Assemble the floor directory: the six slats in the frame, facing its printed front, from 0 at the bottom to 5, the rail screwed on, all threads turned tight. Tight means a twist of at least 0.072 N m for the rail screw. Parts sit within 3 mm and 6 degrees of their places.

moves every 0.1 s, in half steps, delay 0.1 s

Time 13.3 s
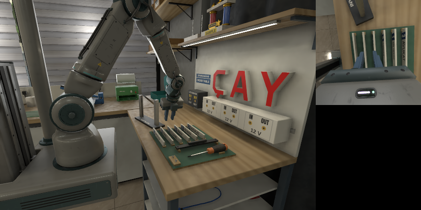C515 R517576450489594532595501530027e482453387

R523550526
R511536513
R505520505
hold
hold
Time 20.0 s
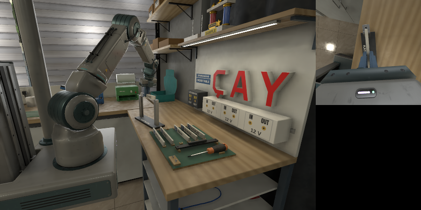C515 R480555514481595527582500557007e470464421

R498584500
R498590500
R500592500
R500590500
R498588498
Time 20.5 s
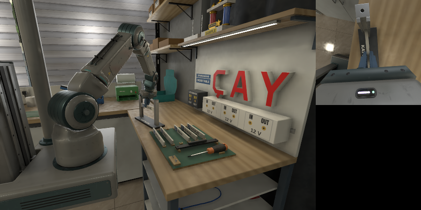C515 R480576514481595526582501557007e474472427

R498578498
R500566500
R500548500
R500530500
R500514500
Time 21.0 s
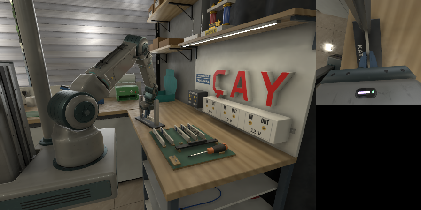C515 R480595514481595526582501557007e477482433

hold
hold
R500500502500500500500
hold
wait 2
R500500500
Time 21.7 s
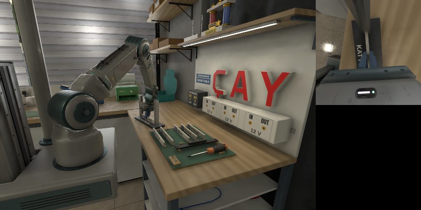C515 R480596514481594527582500557007e478482433

hold
hold
hold
R500500500500500500513
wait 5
R500476498498500500500
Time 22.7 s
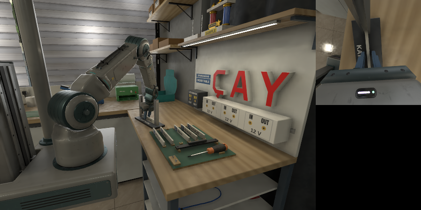C515 R480596514481594527582500557020e478482433

R504454501
R525442518
R551450536
R578468554
R592488557500500500506
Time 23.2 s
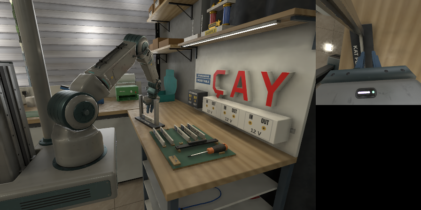C515 R487585519481595526582501557020e477480432

R600498537502502500500
R600498504502506500500
R588494456504510501500
R573494422504512501500
R563492401504512501500
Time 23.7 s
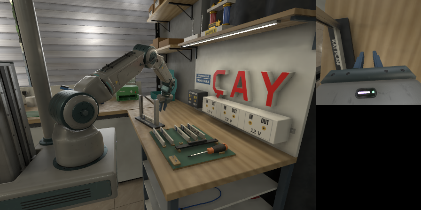C515 R510584520482594528585500553026e486491433

R558492396504512501500e538448422
R556492396503514503500
R557494394503514503500
R556494396503512503500
R556494396503512503500
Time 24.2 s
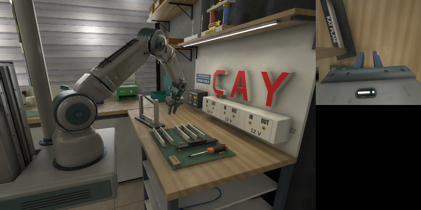C515 R525582494484593534590500543026e495478414

R558494396503512503500
R558496396502512500500
R552504405502512500500
R545514416502510502500
R532526441502508502500
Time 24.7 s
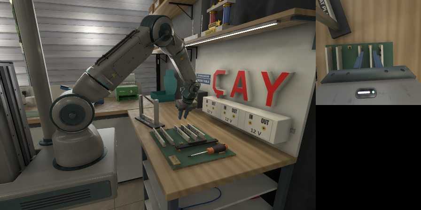C515 R539582469487591538594500533026e501472397

R520530467
R507520489500502500500e515510489
hold
hold
hold
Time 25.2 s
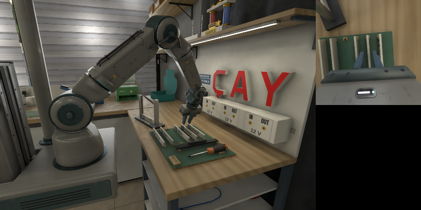C515 R542586462487591539595501530026e505474391

hold
R500514500
R500530498502500500500
R500544498
R500544498
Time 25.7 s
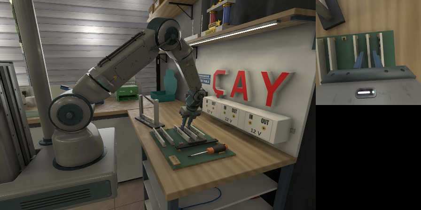C515 R542590462487591540595501530026e506476391

R500536500
R500526500
R500514500
hold
hold
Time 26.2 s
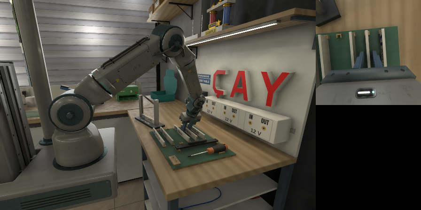C515 R542597462487591540595501530026e510481392

R500500500500500500474
R500500500
hold
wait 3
R500476500
R498450500
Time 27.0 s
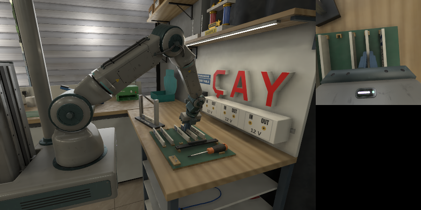C515 R542597462487591540595501530007e510481392

R493420505500496500500
R485408511500492500500
R472402526500490500500
R455406537500490500500
R440412548500490500500
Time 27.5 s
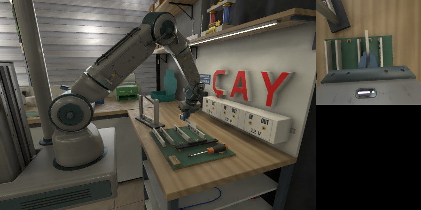C515 R540579464485591539594500534007e501470391

R435418553500490500500
R432422555500490500500
R432424557500490500500e456472513
R430430558500490500500e460478514
R427438562500490502500
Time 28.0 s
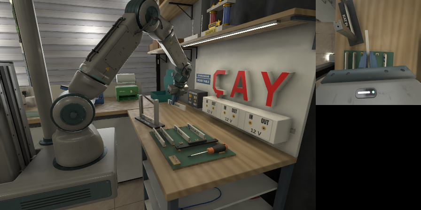C515 R523558478482591538591500542007e488460395

R422450567500490502500
R416464572500490500500
R414480573500490500500
R412490573500492500500
R412498573500492500500
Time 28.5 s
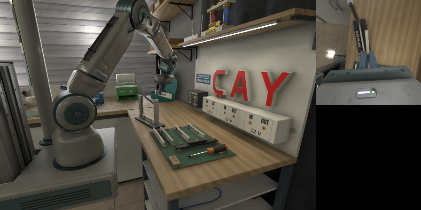C515 R503546495479591536587501550007e479457402

R414500573502492500500
R424502565502492500500
R439506552500494500500
R458510534500496500500
R473514521500496500500
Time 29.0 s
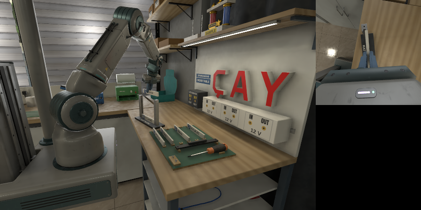C515 R483547512476591534583501556007e474461413

R486514509
R495510505
hold
hold
hold
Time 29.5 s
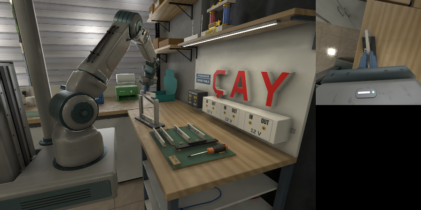C515 R480550515476591534582501557007e473463416

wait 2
R500502498
R500506498
R500510498
R500510500
R500510500
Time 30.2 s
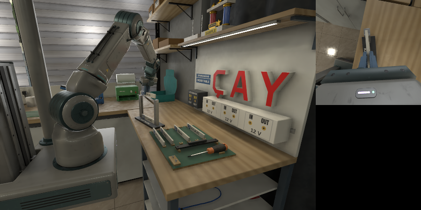C515 R480551515476591534582501557007e473463417

R500510500
R500510498
R500510498
R500508500
hold
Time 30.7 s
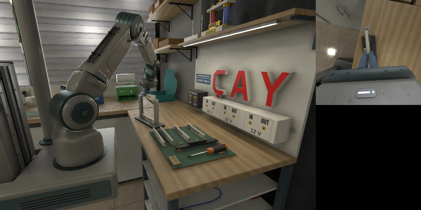C515 R480554515476591533582501557007e474464417

hold
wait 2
R500522500
R498550500
R498576500e522528519
R500588500e526536522
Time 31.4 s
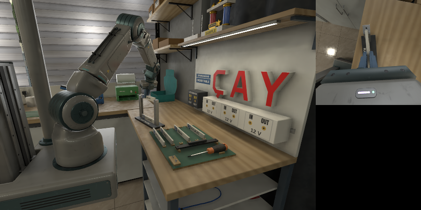C515 R480558515476591534582501557007e475465419

R500594500e525540526
R498594500e522542530
R498584500
R498572500
R498552500
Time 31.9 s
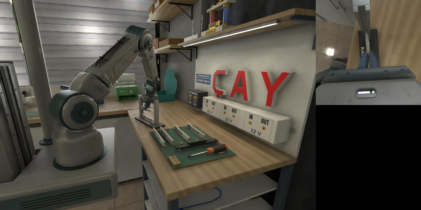C515 R480581515476591534582501557007e481475425

R498532500
R498514500
hold
hold
R500500500500500500500
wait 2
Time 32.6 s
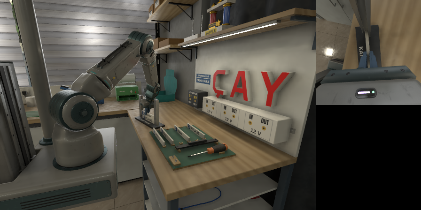C515 R480589515476591534582500557007e483479428

hold
hold
hold
hold
hold
R500500500500500500513
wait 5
R500478500
R495458497
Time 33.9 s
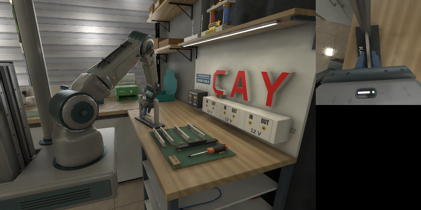C515 R479589515476591534582500557020e483479428

R477442483
R454446467
R433462452
R424484438500500500506
R450500419500506502500
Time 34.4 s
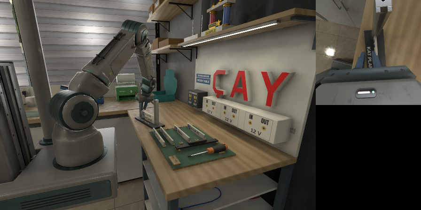C515 R472577509476591534582500557020e477468421

R493504404502510502500
R532504401503514503500
R554504404503514503500
R563504410503514503500
R565504410503514503500e548492421
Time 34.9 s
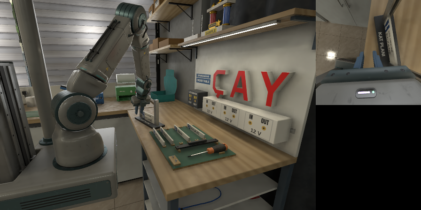C515 R470578487478590538587500549026e478459406

R565504410503514503500e547496416
R567504410503514503500e543498415
R567506412504512501500e537500416
R564510414502512500500e537504418
R559518421502512502500e537512426
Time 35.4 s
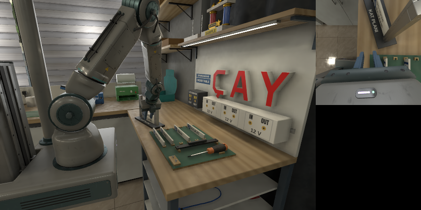C515 R487579464482588544592500539026e489457385

R550524431503514503500
R535530454
R518528475502504500500
R506520491
hold
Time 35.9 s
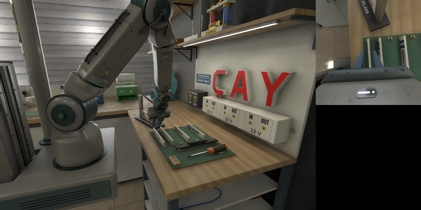C515 R498584449484587547595501531026e498462371

hold
hold
hold
R502516500
R502532498
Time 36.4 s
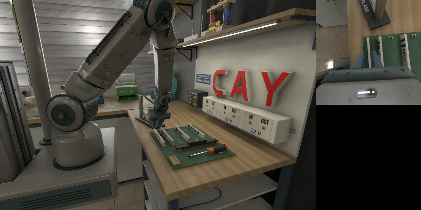C515 R498586449484587547595501531026e499463371

R500544500
R500544500
R498536500
R500528498498502500500
R500516500
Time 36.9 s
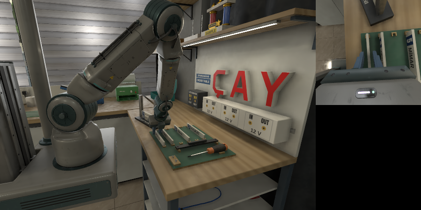C515 R498595449484587547595501531026e506470373

hold
hold
R500498498500500500474
hold
hold
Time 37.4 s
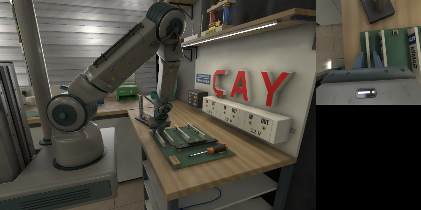C515 R498597449485587547595501530017e507471375

hold
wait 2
R500476500
R500450500500498500500
R497422505500494500500
R492408517500492500500
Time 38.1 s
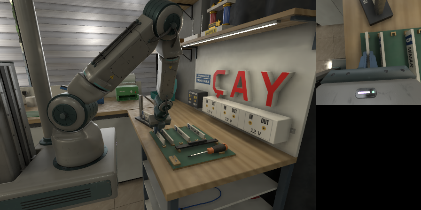C515 R498592449484587547595501530007e504467373

R490402537500490500500
R484404554500490500500
R480410569500488500500
R479416577500488500500e454474531
R478420581500490500500
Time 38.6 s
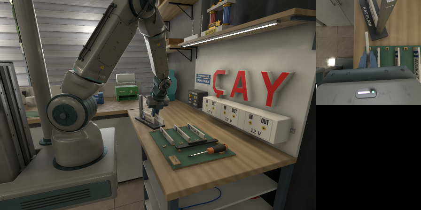C515 R495569459481587545592501538007e486453376

R478424581500490500500
R475430587502490500500
R473440594502488500500
R471454600500490500500
R470468606500490500500
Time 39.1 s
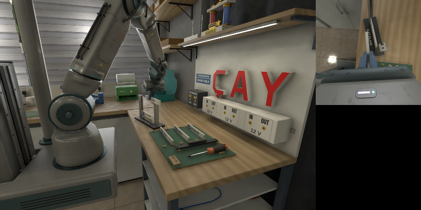C515 R489550481477587543588501547007e479451386

R468482608500490500500
R470494606500490500500e516542577
R473502594502492500500e513544571
R478506579502494498500e509540561
R484510554502496498500e505530544
